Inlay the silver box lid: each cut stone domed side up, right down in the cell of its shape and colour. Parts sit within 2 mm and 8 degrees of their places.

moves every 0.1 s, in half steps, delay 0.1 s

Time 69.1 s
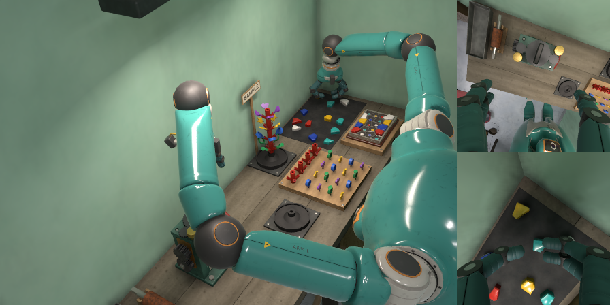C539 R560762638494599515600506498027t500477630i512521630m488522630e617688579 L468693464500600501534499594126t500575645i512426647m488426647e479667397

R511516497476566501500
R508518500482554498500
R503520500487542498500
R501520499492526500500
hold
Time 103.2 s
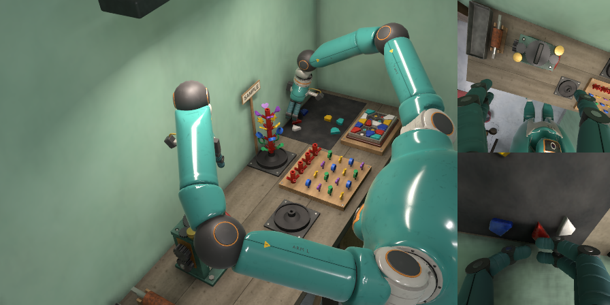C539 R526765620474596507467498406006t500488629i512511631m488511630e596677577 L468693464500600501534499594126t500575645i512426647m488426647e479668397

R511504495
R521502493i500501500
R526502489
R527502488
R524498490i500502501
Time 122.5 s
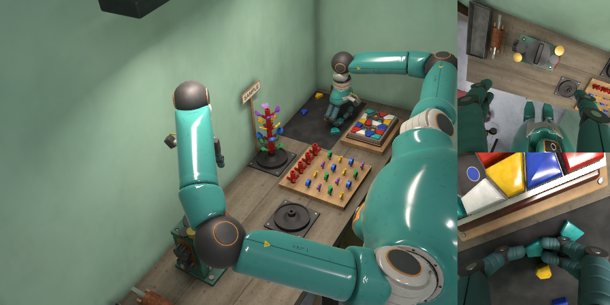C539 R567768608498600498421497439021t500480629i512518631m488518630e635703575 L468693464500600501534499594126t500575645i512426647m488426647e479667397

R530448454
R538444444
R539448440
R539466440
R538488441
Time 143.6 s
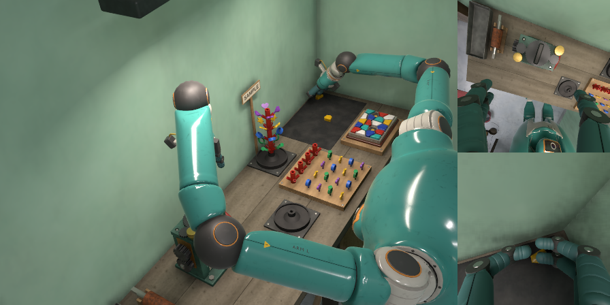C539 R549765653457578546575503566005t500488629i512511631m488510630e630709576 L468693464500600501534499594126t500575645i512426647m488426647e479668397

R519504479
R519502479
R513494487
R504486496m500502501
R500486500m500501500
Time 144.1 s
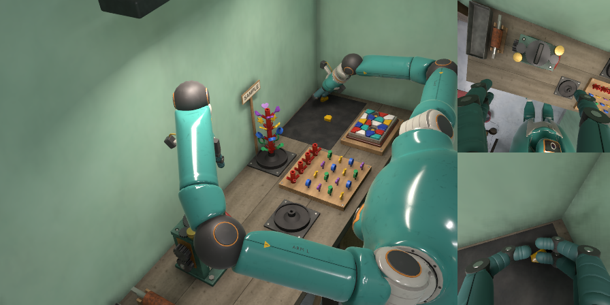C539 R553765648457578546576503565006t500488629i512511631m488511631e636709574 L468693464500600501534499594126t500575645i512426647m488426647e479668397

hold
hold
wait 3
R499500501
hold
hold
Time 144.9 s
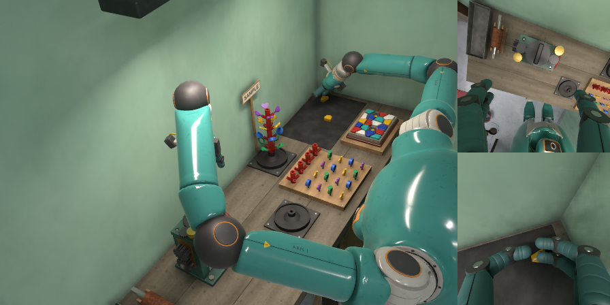C539 R553763648457578546576503565006t500488629i512511631m488511631e636708574 L468693464500600501534499594126t500575645i512426647m488426647e479667397

hold
R506494489491512503500t500492501i500509500m500508500
R513490470480526508500t500487502i500514500m500513500
R523486447466544514500i500512500
R534486431456562518500
R534488428450574518500t500497500
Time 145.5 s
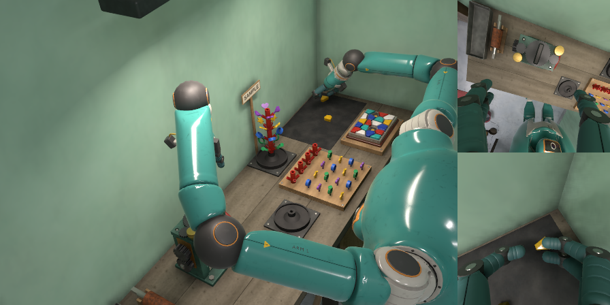C539 R556761642461582542586516549027t500477631i512521631m488522631e639708572 L468693464500600501534499594126t500575645i512426647m488426647e479667397

R529494438450578515500t500499499
R518498461453580512500
R507500485456582509500t500500499
R503500500459584506500
R500500508460584502500
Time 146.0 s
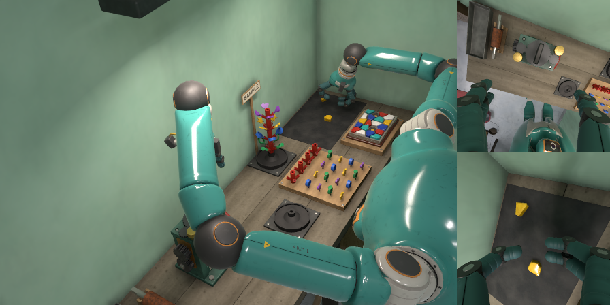C539 R563760628475593525590532470032t500475630i512524631m488524631e640707572 L468693464500600501534499594126t500575645i512426647m488426647e479668397

R490502527466582500500
R481504544472576497500e409440533
R482504542479558495500e415434521
R488502531490538496500
R493506521494524497500e455478508
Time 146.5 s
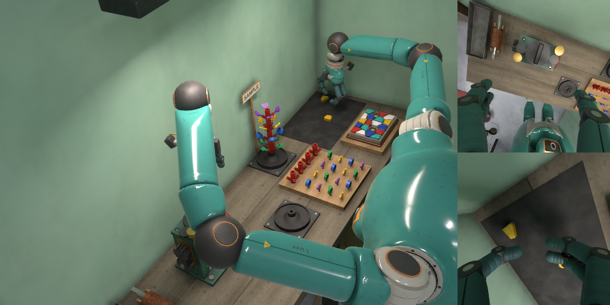C539 R560761635489599508547512413032t500475629i512524631m488524631e621695579 L468693464500600500534499594126t500575645i512426647m488426647e479668397

R495508521496520499500e460490508
R497508523496518499500e467510509
R495508521494518497500
R494512517494520497500
R491512517496520496500
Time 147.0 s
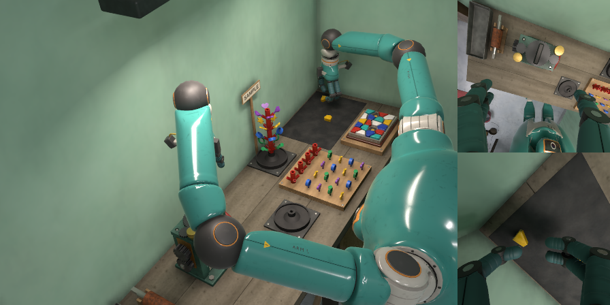C539 R559762641493600504529506404032t500475629i512524631m488524631e611695581 L468693464500600501534499594126t500575645i512426647m488426647e479668397

R493510518496518496500
R490514521494522497500
R490518527493528496500
R488516520494522494500
R491506508497510497500
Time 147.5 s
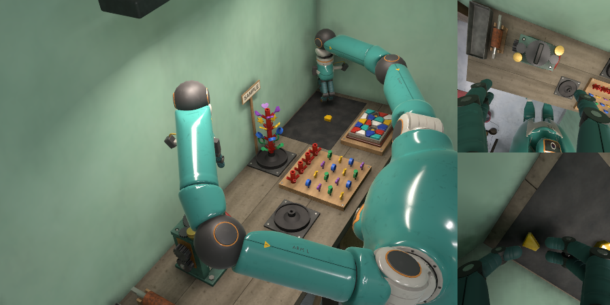C539 R557766647497600500508500400032t500475629i512524631m488524631e597707583 L468693464500600501534499594126t500575645i512426647m488426647e479668397

hold
hold
R500510500t500502500i500498500m500498499
R499518499t500505500i500495500m500494499
Ri500495500
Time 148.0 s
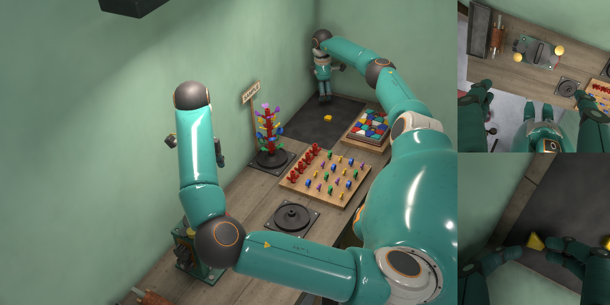C539 R556767648498600499504499400032t500475629i512524631m488524631e592708583 L468693464500600501534499594126t500575645i512426647m488426647e479668397

Rt500504500i500495500m500495500
Ri500495500m500495500
Rt500502500i500495500m500495500
Rt500503500i500495500m500495500
Rt500499499i500499499m500500499
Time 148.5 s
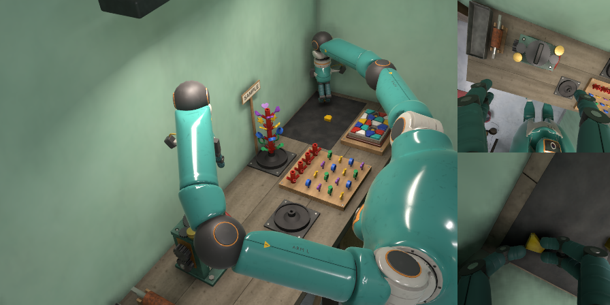C539 R555768648498600499504499400019t500480630i512517631m488517631e593709583 L468693464500600501534499594126t500575645i512426647m488426647e479668397

R501498499t500502498i500498498m500498498
R513486487500492500500t500504497i500497497m500497498
R522474476501486501500i500497498
R522474473501486501500t500503498i500498499m500498499
R516482479500488500500
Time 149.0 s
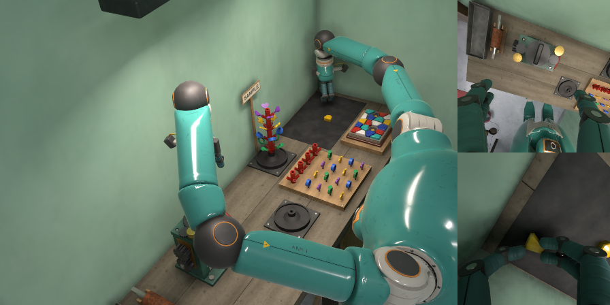C539 R558766645498600499509499400019t500480629i512516630m488516630e600705583 L468693464500600501534499594126t500575645i512426647m488426647e479668397

R513488485500490500500t500503499
R513490485499490501500
R514488483499490501500
R514488483499492499500t500504499i500496499m500496499
R514488486500492500500
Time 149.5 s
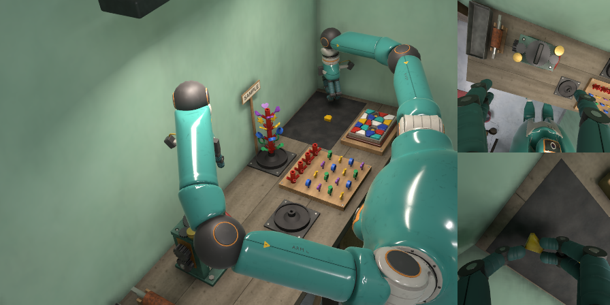C539 R562762640498600499519499402019t500480629i512516630m488516630e609697582 L468693464500600501534499594126t500575645i512426647m488426647e479668397

R514488486500492500500e516462490
R512490483499490499500e513470490
R509494480497490500500
R513492479499490501500e530496493
R526486469500484500500e564530491
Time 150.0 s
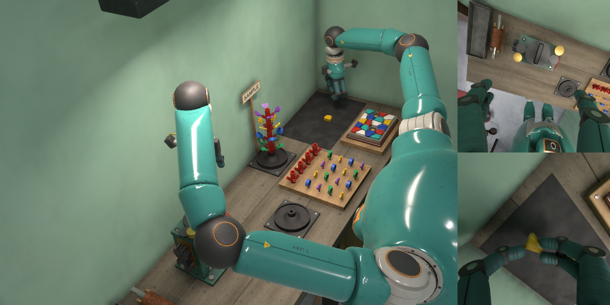C539 R566760636498600498527499404019t500480630i512516631m488516631e613688579 L468693464500600501534499594126t500575645i512426647m488426647e479668397

R537478458500476500500e585558487
R542472454500472500500e578556483
R546478444500468500500t500506497i500496498e578540474
R559488426500458500500m500496498e590532463
R566494413499450501500
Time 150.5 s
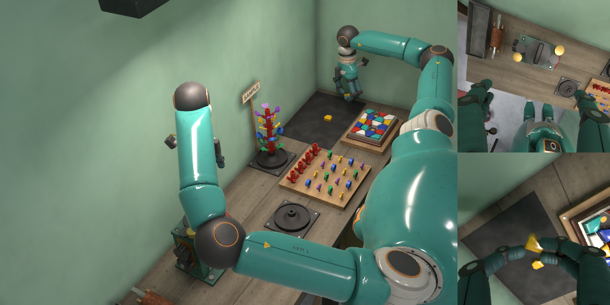C539 R576755624498600499548499412019t500480630i512516631m488516631e633699575 L468694464501600500534500594126t500575645i512426647m488426647e479668397

R573508409499448499500
R563510419499452499500
R545514443497466500500
R526514464497480500500
R510508485
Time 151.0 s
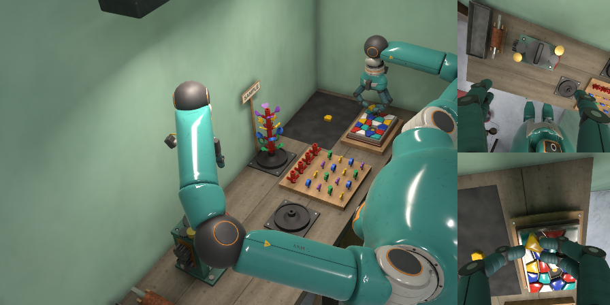C539 R593756603498600499580501440019t500480630i512516631m488516631e655707562 L468693464500600501534499594126t500575645i512426647m488426647e479667397

R501502496499498499500
hold
hold
R500508500500498500500
R499512499500496500500
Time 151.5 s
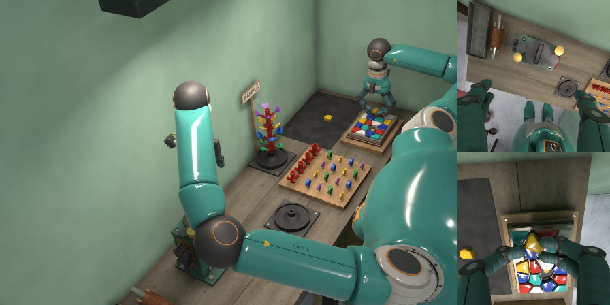C539 R594757601499600498582500443019t500480630i512516631m488516631e656708560 L468693464500600501534499594126t500575645i512426647m488426647e479667397

R497510500
R499506501
hold
hold
hold
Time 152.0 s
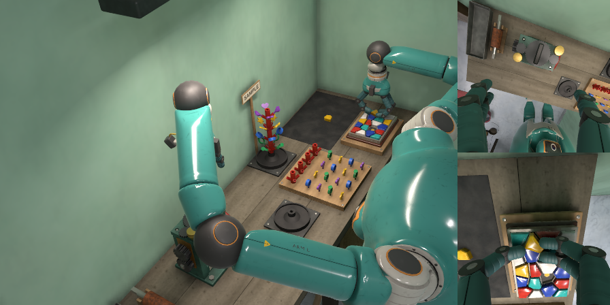C539 R594759601499600498583500444019t500480630i512516631m488516631e656708560 L468693464500600501534499594126t500575645i512426647m488426647e479667397

Rt500503498i500498499m500498499
R500502500t500499500i500499500m500499500
Rt500498500i500502500m500502500
R500500500t500497500i500503500m500503500
Rt500496500i500505500m500505500
Rt500496500m500504500
Rt500496500i500503500m500503500
hold
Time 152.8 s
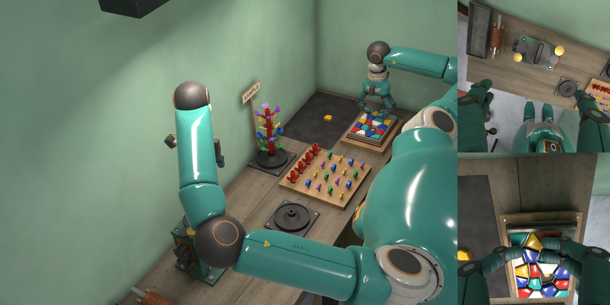C539 R594759601499600498583500444027t500476630i512520631m488520631e656708560 L468693464500600501534499594126t500575645i512426647m488426647e479667397

R497498500t500497500i500504500m500504500
R486490505i500504500
R469484511501498501500t500501500
R443486522500496500500
R419492531500494500500
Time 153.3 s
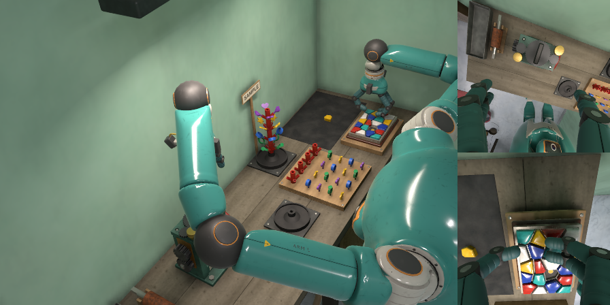C539 R590757602498600498583500445034t500473630i512524631m488524631e654707563 L468693464500600501534499594126t500575645i512426647m488426647e479667397

R406504535500494500500
R406518535501494501500
R408534534501494501500
R413546531501494501500
R432542524
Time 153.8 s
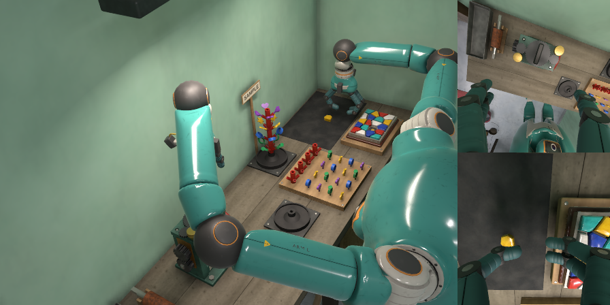C539 R567760611499600498586500449033t500474630i512524631m488524631e633699575 L468693464500600501534499594126t500575645i512426647m488426647e479667397

R456528518501496501500
R480514508
hold
hold
hold
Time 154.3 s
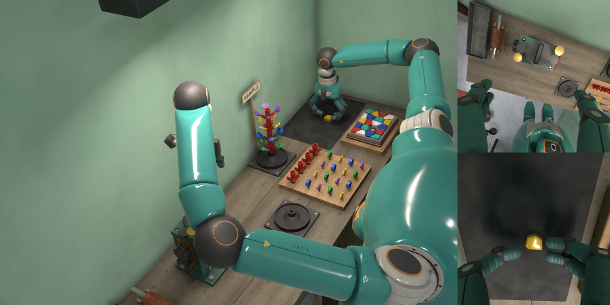C539 R556766615499600498587500451033t500474630i512524631m488524631e620692579 L468693464500600501534499594126t500575645i512426647m488426647e479667397

R500510500t500505500i500495500m500495500
R501518499t500506500
R500512500i500495500m500495500
Rt500503500i500494500m500495500
Rt500502500i500495500m500495500
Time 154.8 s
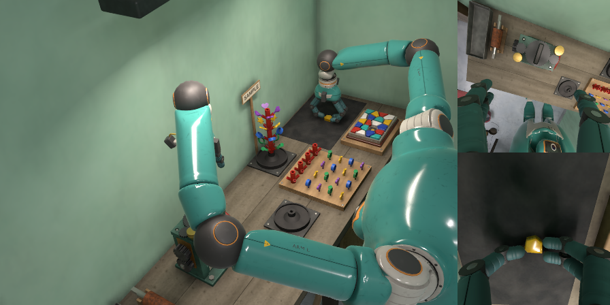C539 R556769615499600498587500451024t500479630i512520631m488520631e620693579 L468693464500600501534499594126t500575645i512426647m488426647e479667397

Rt500497500i500500499m500495500
Rt500500499i500499499m500499499
Rt500502498i500498498m500499498
hold
Rt500504499i500497499m500498499
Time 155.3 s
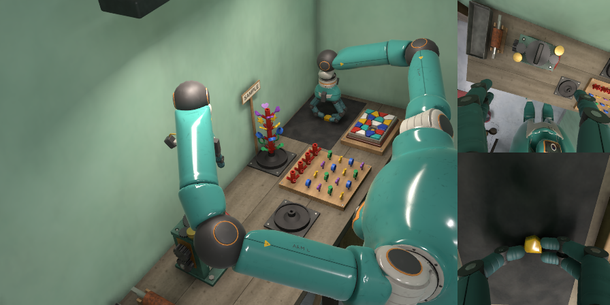C539 R556769615499600498587501451021t500479629i512517630m488517630e620693579 L468693464500600501534499594126t500575645i512426647m488426647e479667397

Rm500497499
Ri500496499
R504494493500508500500t500505498m500496499
R517480480500524500500i500495499
R536462462497548500500i500495498m500495498
R560448441499574499500t500506497
R573444426500592500500
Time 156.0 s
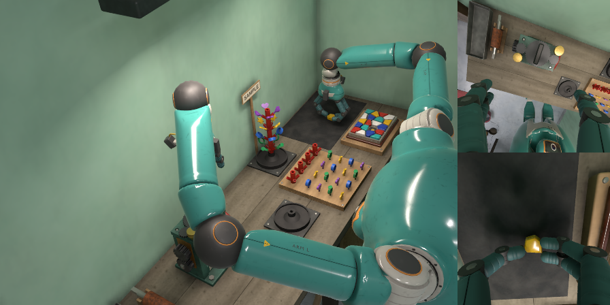C539 R560764610498600498577500436021t500479630i512517631m488517631e627696577 L468693464500600501534499594126t500575645i512426647m488426647e479667397

R577448422500600500500
R577464422499600499500e583524450
R575486422499598499500
R565506432499584499500
R545516451497560500500
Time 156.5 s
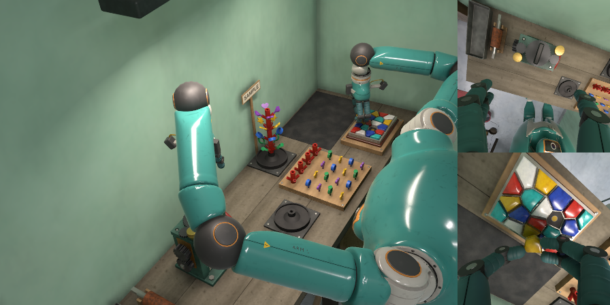C539 R581754590498600500498499400021t500479630i512517631m488517631e651706564 L468694464501600500534500594126t500575645i512426647m488426647e479668397

R524518471496536499500
hold
hold
R500500500
R501500499500500500500
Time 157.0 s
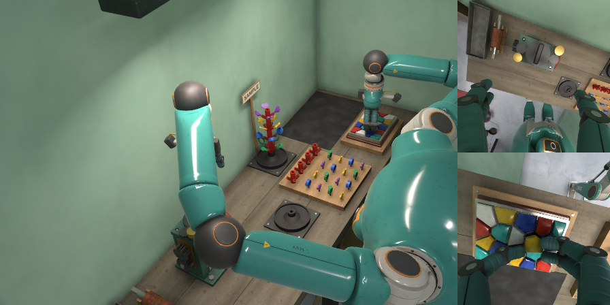C539 R587756583499600498468498405021t500479630i512517631m488517631e658708559 L468693464500600501534499594126t500575645i512426647m488426647e479668397

hold
hold
R499508501500498500500
R499514501
R500512500
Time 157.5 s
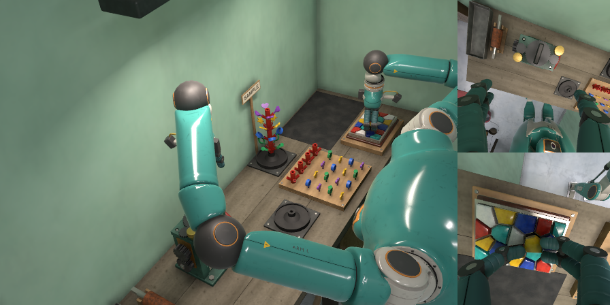C539 R587757583499600498469498405021t500479630i512517631m488517631e658708559 L468693464500600501534499594126t500575645i512426647m488426647e479668397

R501506501
hold
hold
hold
R500502500t500503499i500497499m500498499
Rt500499500i500499500m500499500
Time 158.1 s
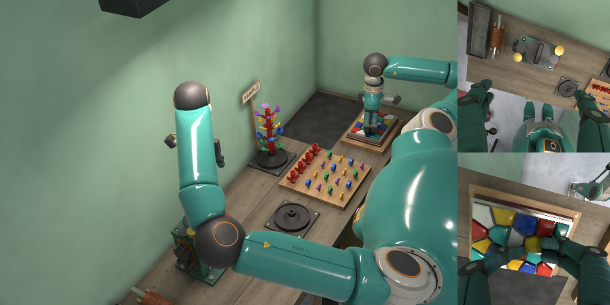C539 R588759583499600499469498405021t500479630i512517631m488517631e658709559 L468693464500600501534499594126t500575645i512426647m488426647e479668397

Rt500498500i500502500m500502500
Rt500497500i500503500m500503500
Rt500496500i500507500m500506500
hold
Rt500499500
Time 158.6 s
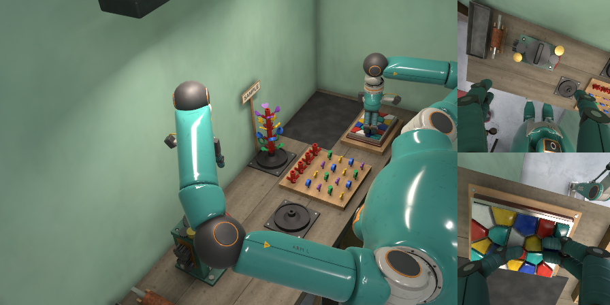C539 R587759583499600499469498405028t500476630i512521631m488521631e658709559 L468693464500600501534499594126t500575645i512426647m488426647e479668397

hold
R500496500t500498500i500503500m500503500
R499480501t500490502i500511503m500511503
R497462506t500489503i500512504m500512504
R496442513t500492503e493460510
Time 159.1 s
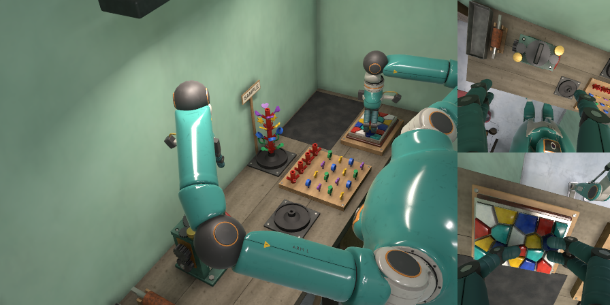C539 R587756584499600499469498405042t500470631i512529633m488529633e658709559 L468693464500600501534499594126t500575645i512426647m488426647e479668397

R494426517i500504502e491446511
R491420520e484458515
R491424520e483462514
R491438520e483458511
R493458518500500500500t500499501e486468508
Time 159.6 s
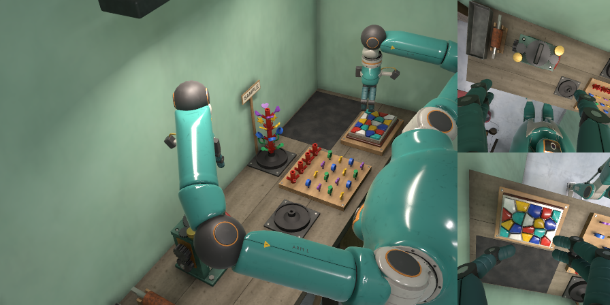C539 R586737589499600499469498405054t500464633i512536635m488535635e654698562 L468693464500600500534499594126t500575645i512426647m488426647e479667397

R496482515
R498502510
hold
R499502501
hold
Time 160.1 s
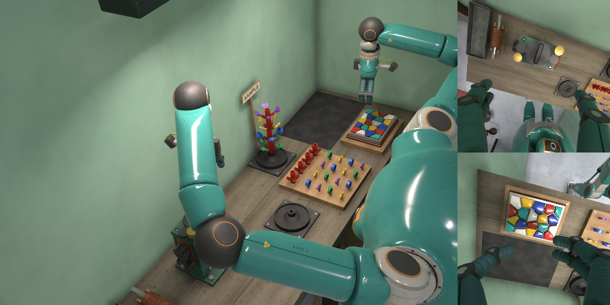C539 R585734591499600499469498405055t500464634i512536635m488535635e652694563 L468693464500600501534499594126t500575645i512426647m488426647e479668397

hold
hold
hold
hold
hold
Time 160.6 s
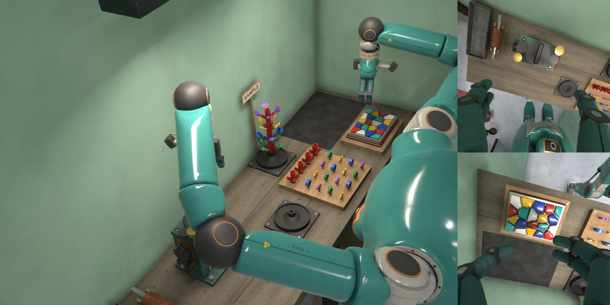C539 R585734591499600499469498405055t500464634i512536635m488535635e652694564 L468693464500600501534499594126t500575645i512426647m488426647e479668397

hold
hold
hold
hold
hold
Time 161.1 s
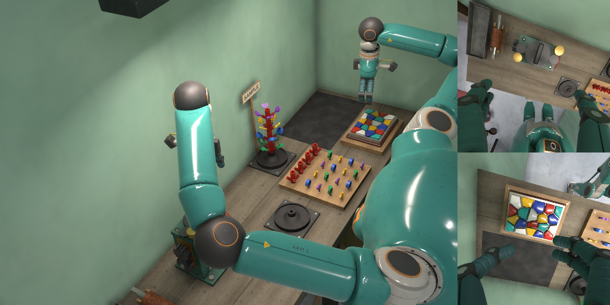C539 R585734591499600499469498405055t500464634i512536635m488535635e652694564 L468693464500600501534499594126t500575645i512426647m488426647e479668397

done
